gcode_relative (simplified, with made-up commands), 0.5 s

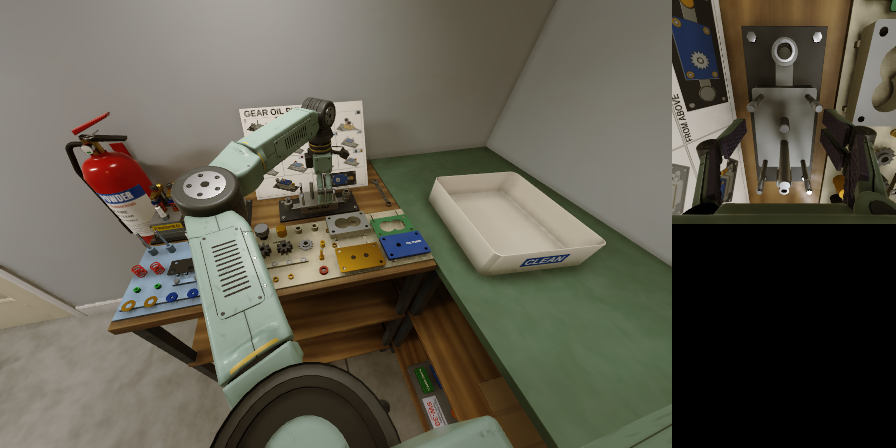R 834 -151 64, 0 0 -100, -100 7 0, 92. Camera 234 -23 511, 68 -20 -70, -28 -96 0

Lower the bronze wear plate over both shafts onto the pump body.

G91 G1 X-4.3 Y-0.6 Z48.1
